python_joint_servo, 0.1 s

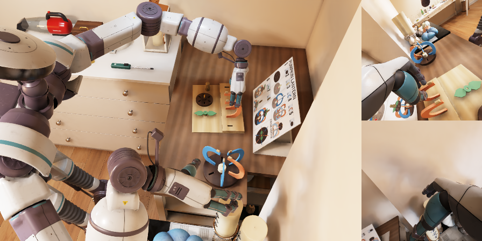R joints 68 48 -12 136 45 -106 104, 635 -257 525, 53 53 -66, 69 -72 -2, 119, tips 21 -14 152, 30 130 154, 6 130 155. L joints 105 51 -99 67 130 -70 -86, 777 365 154, 0 1 -100, 1 100 1, 18, tips 21 -38 154, 34 -76 155, 9 -77 155. Torso joints 502. Base. Camera 574 -627 1253, -4 62 -79, 100 3 -3
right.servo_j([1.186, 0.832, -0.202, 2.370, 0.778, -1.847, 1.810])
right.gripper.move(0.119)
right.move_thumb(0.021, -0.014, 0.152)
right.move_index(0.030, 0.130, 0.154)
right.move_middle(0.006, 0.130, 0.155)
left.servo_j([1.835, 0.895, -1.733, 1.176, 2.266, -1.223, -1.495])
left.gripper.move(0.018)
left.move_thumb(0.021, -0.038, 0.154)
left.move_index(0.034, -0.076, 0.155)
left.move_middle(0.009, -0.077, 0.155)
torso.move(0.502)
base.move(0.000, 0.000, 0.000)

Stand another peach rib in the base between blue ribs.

right.servo_j([1.183, 0.833, -0.200, 2.371, 0.778, -1.846, 1.810])
left.servo_j([1.828, 0.890, -1.753, 1.169, 2.279, -1.204, -1.514])
left.gripper.move(0.007)
left.move_thumb(0.021, -0.045, 0.154)
left.move_index(0.034, -0.069, 0.155)
left.move_middle(0.009, -0.071, 0.155)
